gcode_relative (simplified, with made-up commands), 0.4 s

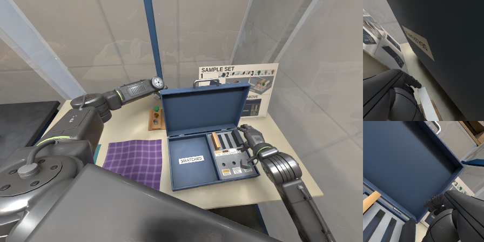R 447 -141 937, 37 12 -92, 87 31 39, 81, tips 13 -10 103, 18 89 104, 3 90 105, -11 90 102, -24 88 86. L 501 180 890, -49 -22 -84, -41 91 0, 60, tips 13 10 103, 12 -89 104, 5 -36 61, -8 -35 52, -18 -33 48. Base. Head 19 53. Camera 123 24 1412, 56 19 -80, 33 -95 0

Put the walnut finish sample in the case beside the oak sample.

T2 G91 G1 X10.4 Y10.7 Z25.6 A0.1 B-5.3 C0.6 S60.6
T2 M100 (ring) 0.0 1.0 0.6
